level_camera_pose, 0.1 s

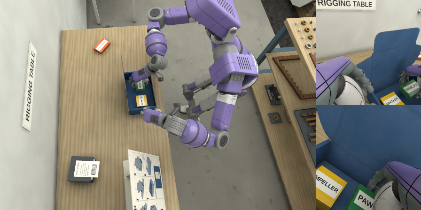R -32 1180 626, 0 100 -1, -99 0 -16, 50, tips 15 12 124, 21 77 125, 4 77 125, -12 77 122. L 36 1041 419, 3 82 57, 100 0 -6, 21, tips 15 -29 124, 21 -65 126, 4 -65 125, -13 -65 121. Base. Camera 2108, 6 92 39, 100 -6 0
R492795406500600499401500484050t500500500i500500500m500500500r500500500 L509760355503582557600500494021t500500500i500500500m500500500r500500500 B500500500

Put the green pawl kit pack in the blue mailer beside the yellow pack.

R492803406500600499401500484035t500514498i500492500m500497500r500497499 Lt500501500
